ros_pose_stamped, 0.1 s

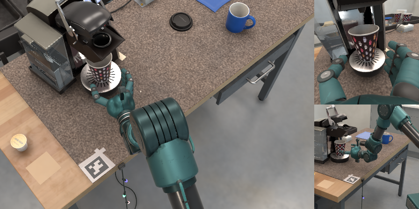R 378 -676 854, 46 -87 -14, -89 -46 -9, 92, tips 0 -56 145, 35 54 147, 12 54 147, -12 54 147, -35 54 147. Camera 203 53 2022, 1 -49 -87, -100 -7 3
pose: {position: {x: 0.3776, y: -0.6763, z: 0.8541}, orientation: {x: 0.630, y: -0.417, z: 0.575, w: 0.313}}
gripper: {position: 0.0921}
thumb: {thumb_x: 0.0000, thumb_y: -0.0564, thumb_z: 0.1446}
index: {index_x: 0.0345, index_y: 0.0538, index_z: 0.1467}
middle: {middle_x: 0.0115, middle_y: 0.0537, middle_z: 0.1469}
ring: {ring_x: -0.0115, ring_y: 0.0540, ring_z: 0.1469}
little: {little_x: -0.0345, little_y: 0.0536, little_z: 0.1469}

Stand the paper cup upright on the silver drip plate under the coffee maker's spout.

pose: {position: {x: 0.3605, y: -0.6434, z: 0.8631}, orientation: {x: 0.630, y: -0.417, z: 0.576, w: 0.313}}
gripper: {position: 0.0928}
thumb: {thumb_x: 0.0000, thumb_y: -0.0567, thumb_z: 0.1446}
index: {index_x: 0.0345, index_y: 0.0542, index_z: 0.1466}
middle: {middle_x: 0.0115, middle_y: 0.0541, middle_z: 0.1469}
ring: {ring_x: -0.0115, ring_y: 0.0544, ring_z: 0.1469}
little: {little_x: -0.0345, little_y: 0.0540, little_z: 0.1469}
